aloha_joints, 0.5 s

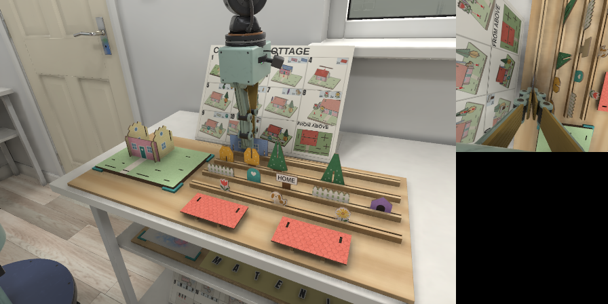R joints 55 47 94 0 39 35, 509 -688 57, 0 0 -100, -100 0 0, 2. Torso joints 18. Base. Camera -94 -961 382, 77 43 -47, 46 -89 -6
[0.962, 0.827, 1.636, 0.001, 0.681, 0.607, 0.01, 0.018, 0.000, 0.000, 0.000]

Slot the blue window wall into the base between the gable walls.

[0.962, 0.766, 1.646, 0.001, 0.731, 0.607, 0.00, 0.018, 0.000, 0.000, 0.000]
